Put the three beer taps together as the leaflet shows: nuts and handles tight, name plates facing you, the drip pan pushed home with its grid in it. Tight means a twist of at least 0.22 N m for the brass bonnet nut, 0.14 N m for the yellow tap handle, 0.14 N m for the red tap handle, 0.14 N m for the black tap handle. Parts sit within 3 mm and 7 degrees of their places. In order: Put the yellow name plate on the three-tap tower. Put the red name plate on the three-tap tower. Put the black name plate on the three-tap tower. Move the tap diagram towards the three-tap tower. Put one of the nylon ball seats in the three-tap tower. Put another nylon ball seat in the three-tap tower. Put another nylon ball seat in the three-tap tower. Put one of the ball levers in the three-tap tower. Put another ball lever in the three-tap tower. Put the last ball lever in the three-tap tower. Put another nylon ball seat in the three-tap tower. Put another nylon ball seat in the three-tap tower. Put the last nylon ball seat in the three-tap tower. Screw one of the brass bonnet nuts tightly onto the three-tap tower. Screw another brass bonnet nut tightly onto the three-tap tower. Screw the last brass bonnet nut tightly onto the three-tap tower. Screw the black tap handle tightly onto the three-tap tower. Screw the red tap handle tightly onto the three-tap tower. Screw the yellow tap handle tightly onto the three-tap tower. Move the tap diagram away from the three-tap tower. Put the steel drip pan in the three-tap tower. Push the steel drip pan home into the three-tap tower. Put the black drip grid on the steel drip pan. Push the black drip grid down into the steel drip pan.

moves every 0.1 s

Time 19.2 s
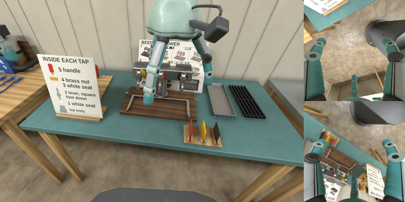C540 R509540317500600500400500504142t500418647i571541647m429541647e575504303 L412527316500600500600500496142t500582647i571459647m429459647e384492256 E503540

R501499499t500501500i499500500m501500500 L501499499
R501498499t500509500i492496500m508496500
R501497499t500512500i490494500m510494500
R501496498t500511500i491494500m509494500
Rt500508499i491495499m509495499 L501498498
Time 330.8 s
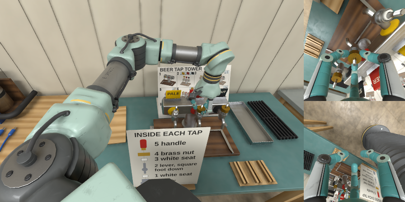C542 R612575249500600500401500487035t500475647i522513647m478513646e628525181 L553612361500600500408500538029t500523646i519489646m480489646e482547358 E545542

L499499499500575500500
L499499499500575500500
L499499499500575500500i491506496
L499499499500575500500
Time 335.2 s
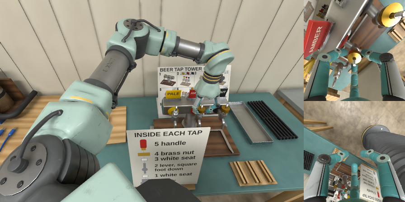C542 R612575249500600500401500487035t500475647i522513647m478513646e628525181 L553612361500600500597500475040t500528646i524486647m476486647e484537357 E545542

L499499499500424499500t500501500
L499499499500425500500
L499499499500425500500
L499499499500424500500
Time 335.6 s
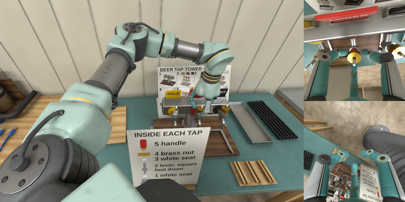C542 R612575249500600500401500487035t500475647i522513647m478513646e628525181 L553612361500600500585500553041t500529646i524486647m476486647e483539357 E545542

L499499500500424500500
L499499500500424500500
L499499500500424500500
L499499499500424500500
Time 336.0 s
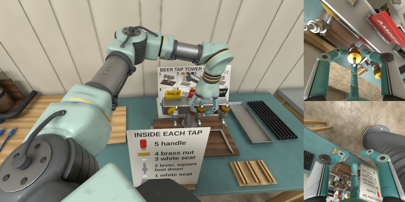C542 R612575249500600500401500487035t500475647i522513647m478513646e628525181 L553612361500600500518500598041t500529646i524486647m476486647e483542358 E545542

L499498499500424500500t500497500i496502500m504503500
L499498499500424500500t500496500m505503500
L499499499500424500500t500496500i496503500
L499499499500424500500t500496501i495503500m505503500
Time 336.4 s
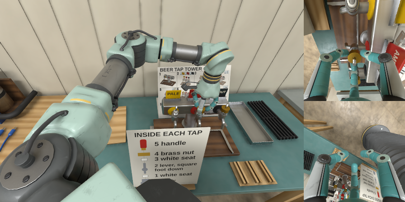C542 R612575249500600500401500487035t500475647i522513647m478513646e628525181 L553612361500600500440500580033t500525646i521488647m479488647e482545358 E545542

L498499499500424500500t500496501i495503500m501501500
L499499499500424500500t500499500i499500500m502502499e503508500
L499499500500432500500t500497498i495502497m506505497
L499499499500470500500t500494496i490505495m511508495
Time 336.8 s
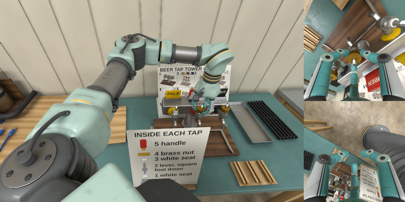C542 R612575249500600500401500487035t500475647i522513647m478513646e628525181 L553612361500600500401500514031t500524647i520489647m480488647e482548358 E545542

L499499499500514500500t500492496i488506494m512508494
L498498499500550500500i489505495
L498498499500567500500
L498498500500573500500
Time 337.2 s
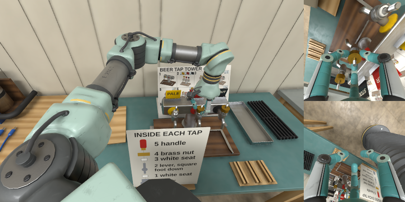C542 R611575249500600500401500487035t500475647i522513647m478513646e627525181 L553612361500600500417500557029t500523646i519489646m480489647e482547358 E545542

L499498500500575500500
L499498500500575500500
L499498500500575500500
L499498500500575500500
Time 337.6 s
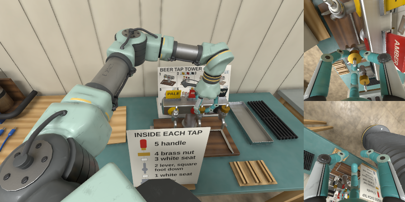C542 R612575249500600500401500487035t500475647i522513647m478513646e628525181 L553612361500600500484500599029t500523646i519489646m480489647e482544358 E545542

L499498500500576500500
L499498499500576500500
L499498499500576499500
L500498499500575499500
